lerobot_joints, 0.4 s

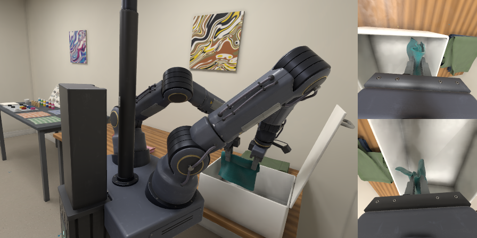R joints 30 33 35 109 -43 37 -78, 483 -191 185, 21 23 -95, -93 -26 -27, 13. L joints -83 80 -70 94 -125 -53 108, 451 -78 186, 27 6 -96, 92 26 28, 16. Torso joints 592. Base. Camera -289 -577 550, 62 75 -23, 78 -62 8
{"right_j1.pos": 29.6, "right_j2.pos": 33.3, "right_j3.pos": 34.8, "right_j4.pos": 108.8, "right_j5.pos": -42.8, "right_j6.pos": 37.3, "right_j7.pos": -77.6, "right_grip.pos": 11, "left_j1.pos": -83.5, "left_j2.pos": 79.6, "left_j3.pos": -70.5, "left_j4.pos": 94.2, "left_j5.pos": -125.3, "left_j6.pos": -53.2, "left_j7.pos": 108.2, "left_grip.pos": 15, "t1.pos": 591.8, "forward.pos": 0.0, "left.pos": 0.0, "turn_left.pos": 0.0}

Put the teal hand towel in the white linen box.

{"right_j1.pos": 27.2, "right_j2.pos": 38.6, "right_j3.pos": 31.1, "right_j4.pos": 106.5, "right_j5.pos": -47.1, "right_j6.pos": 33.1, "right_j7.pos": -75.3, "right_grip.pos": 8, "left_j1.pos": -80.0, "left_j2.pos": 81.8, "left_j3.pos": -67.4, "left_j4.pos": 93.3, "left_j5.pos": -123.9, "left_j6.pos": -47.9, "left_j7.pos": 106.9, "left_grip.pos": 10, "t1.pos": 591.4, "forward.pos": 0.0, "left.pos": -0.1, "turn_left.pos": 0.0}
